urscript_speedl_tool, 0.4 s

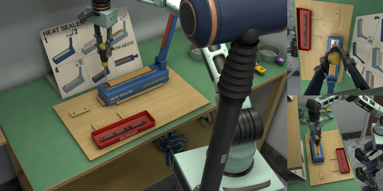R -134 786 1141, 0 100 0, -81 0 58, 31. Camera 1806, 1 66 75, 100 -2 0

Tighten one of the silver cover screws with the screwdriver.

speedl(in_tool([0.006, -0.003, 0.000, -0.01, 0.00, 2.24]), a=5)
rq_move(255)
